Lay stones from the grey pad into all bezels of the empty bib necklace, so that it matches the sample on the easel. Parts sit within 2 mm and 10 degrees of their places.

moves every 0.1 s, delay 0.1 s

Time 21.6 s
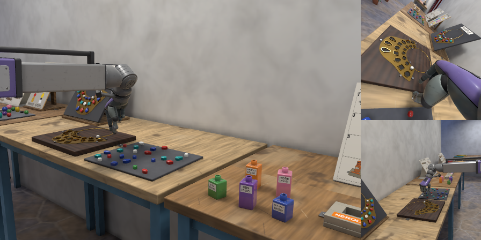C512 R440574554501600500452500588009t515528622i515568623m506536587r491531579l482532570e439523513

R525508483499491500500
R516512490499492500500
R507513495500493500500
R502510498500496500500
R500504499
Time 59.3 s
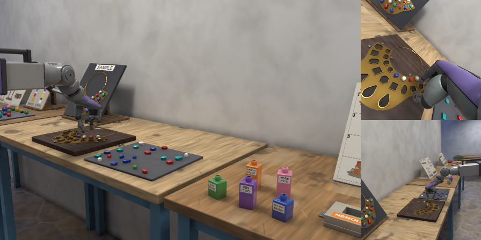C512 R417573554500600500555500583009t515528622i516567622m507536587r492532578l482532570e391522508

R542497462499505499500
R542498461499505500500
R542499462500505500500
R542501463500504499500
R541502463500504499500
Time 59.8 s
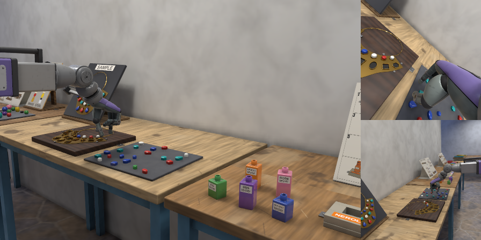C512 R438573535500600500562500578009t515528622i516567622m507536587r492532578l482532570e407521493

R541502463499505500500
R538502465499505500500
R535502469499505500500
R528505474500505499500
R522509480500505499500
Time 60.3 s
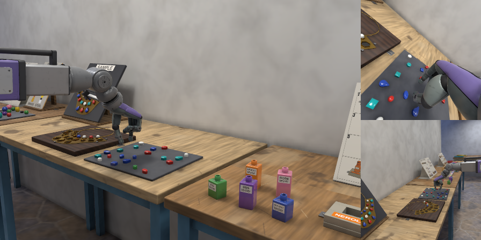C512 R457574518499600500568501573009t515528622i516567622m507536587r492532578l482532570e422522479

R514513487500504499500
R506513494500503500500
R501510498500502500500
hold
hold
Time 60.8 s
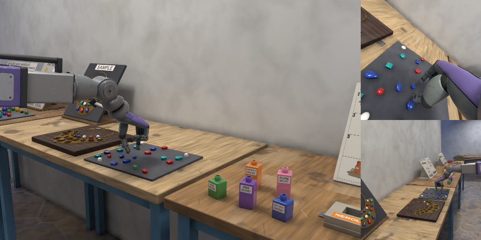C512 R462580514500600500572500569009t515528622i516567622m507536587r492532578l482532570e426527475

hold
hold
hold
R499500500
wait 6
R500504502
R500508504
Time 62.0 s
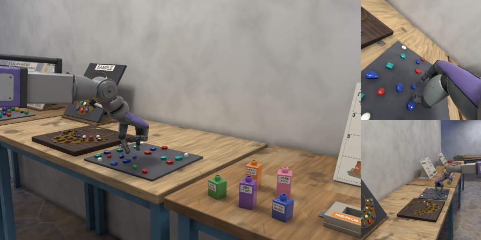C512 R462580514500600500572500569009t515528622i516567622m507536587r492532578l482532570e425527476

R500511504
R500510502
R500509500
R500506500
R500503500
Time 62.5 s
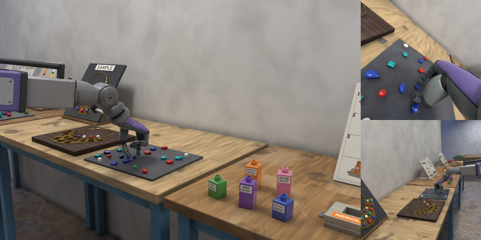C512 R462585516500600500572500569009t515528622i516567622m507536587r492532578l482532570e426531477

hold
hold
Rt500502500i499503500
Rt500505500i500499500
Ri500499500
Rt500505500i500499500
